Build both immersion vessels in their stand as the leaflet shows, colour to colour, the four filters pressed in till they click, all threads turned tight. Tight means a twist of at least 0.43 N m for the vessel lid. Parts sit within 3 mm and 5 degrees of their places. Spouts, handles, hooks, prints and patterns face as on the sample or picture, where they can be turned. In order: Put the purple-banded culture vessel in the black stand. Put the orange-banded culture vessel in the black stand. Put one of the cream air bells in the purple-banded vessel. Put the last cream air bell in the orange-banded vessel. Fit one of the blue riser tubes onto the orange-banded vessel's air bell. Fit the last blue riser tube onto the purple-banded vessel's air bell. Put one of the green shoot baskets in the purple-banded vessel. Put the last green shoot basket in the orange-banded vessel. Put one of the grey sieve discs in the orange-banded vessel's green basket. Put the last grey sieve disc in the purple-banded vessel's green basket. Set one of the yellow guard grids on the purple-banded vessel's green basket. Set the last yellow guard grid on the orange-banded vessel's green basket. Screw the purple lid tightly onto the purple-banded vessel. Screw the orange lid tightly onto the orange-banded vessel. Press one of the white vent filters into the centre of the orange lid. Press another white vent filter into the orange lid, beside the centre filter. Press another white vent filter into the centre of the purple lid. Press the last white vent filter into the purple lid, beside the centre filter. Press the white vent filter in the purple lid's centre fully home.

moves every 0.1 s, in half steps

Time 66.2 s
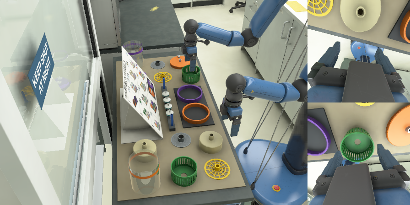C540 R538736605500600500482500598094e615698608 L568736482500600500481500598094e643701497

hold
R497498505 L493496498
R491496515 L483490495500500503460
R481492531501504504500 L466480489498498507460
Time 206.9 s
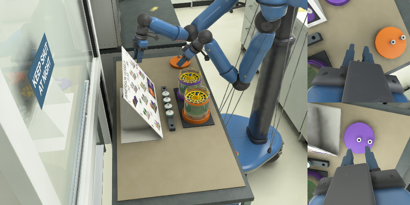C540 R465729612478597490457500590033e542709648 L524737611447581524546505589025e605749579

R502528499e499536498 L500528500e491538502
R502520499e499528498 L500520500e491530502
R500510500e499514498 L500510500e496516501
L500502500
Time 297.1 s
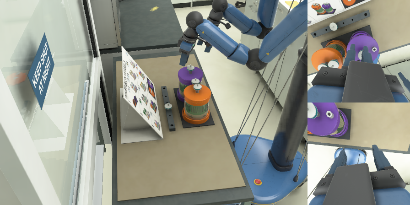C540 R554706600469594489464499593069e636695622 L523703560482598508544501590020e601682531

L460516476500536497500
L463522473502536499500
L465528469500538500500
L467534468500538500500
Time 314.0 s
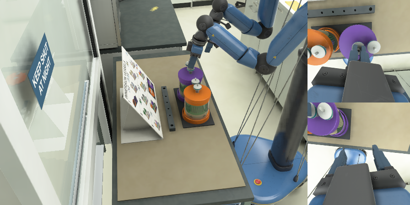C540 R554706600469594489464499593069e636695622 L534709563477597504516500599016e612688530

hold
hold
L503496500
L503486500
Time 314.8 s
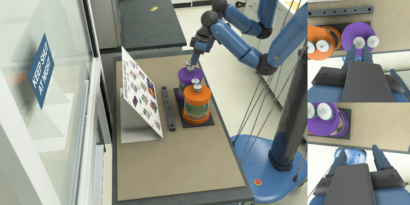C540 R554706600469594489464499593069e636695622 L538703561473596505516499599020e614688529

L579500478503500508540
L591508473502500506540
L591512473502500503531
L585514475502500503500
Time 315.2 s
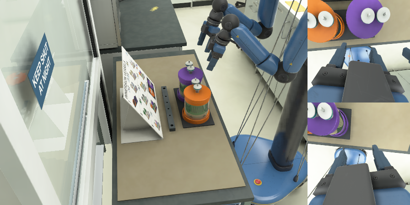C540 R554706600469594489464499593069e636695622 L558705555469595508516497599069e632694521

L575512479
L552508484500500500500
L531504491500500500500
L515502496
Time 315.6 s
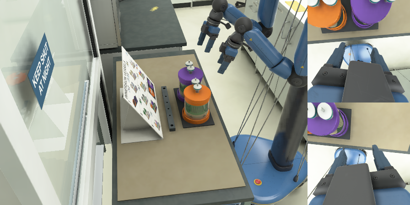C540 R554706600469594489464499593069e636695622 L568706552468594508516497599070e644695515

hold
hold
hold
hold
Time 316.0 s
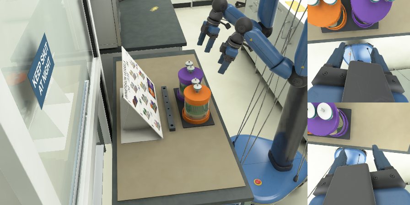C540 R554706600469594489464499593069e636695622 L568706552468594508516497599070e645695514

hold
hold
hold
hold
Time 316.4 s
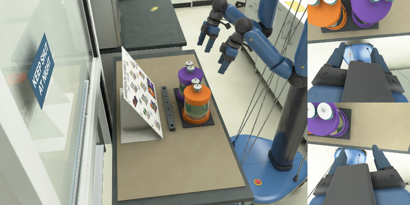C540 R554706600469594489464499593069e636695622 L568706552468594508516497599070e645695514

hold
hold
hold
hold
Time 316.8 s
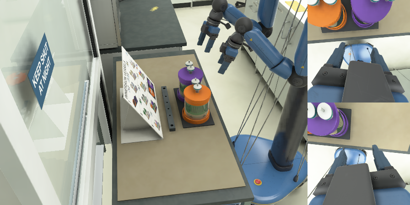C540 R554706600469594489464499593069e636695622 L568706552468594508516497599070e645695514

done
